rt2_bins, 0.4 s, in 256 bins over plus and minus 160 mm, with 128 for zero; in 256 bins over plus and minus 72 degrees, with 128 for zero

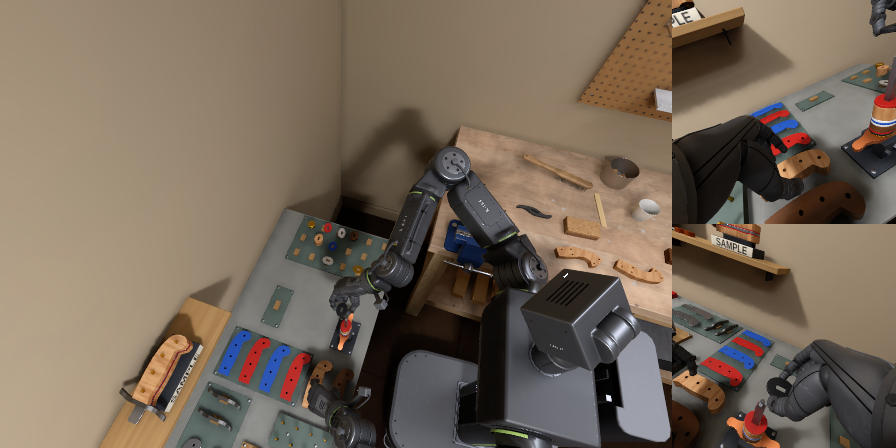R 476 -54 186, 6 41 -91, 100 -8 3, 13, tips 13 21 104, 13 57 105, 5 37 53, -9 36 47, -19 35 43. L 474 123 83, 0 -40 -92, -99 12 -5, 24, tips 13 -14 104, 13 -64 106, 6 -36 62, -8 -34 55, -18 -33 50. Base. Camera 409 237 1122, 14 -50 -86, -97 -25 -1

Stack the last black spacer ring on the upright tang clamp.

0 124 132 127 128 128 128 254 128 128 128 128 128 128 128 128 128 128 128 128 128 128 128 128 128 128 128 128 128 180 128 128 128 128 128 128 128 128 128 128 128 128 128 128 128 128 128 128
